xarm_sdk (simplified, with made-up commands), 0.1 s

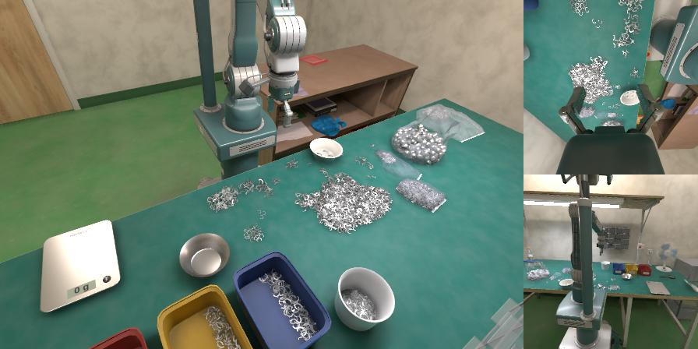R -44 -340 306, -1 0 -100, 0 100 0, 70. Camera -390 -857 680, 38 63 -68, 88 -47 5
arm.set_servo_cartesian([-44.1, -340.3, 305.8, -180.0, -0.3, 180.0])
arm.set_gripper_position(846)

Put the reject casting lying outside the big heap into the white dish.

arm.set_servo_cartesian([7.8, -334.3, 290.6, -180.0, -0.3, 179.5])
arm.set_gripper_position(700)
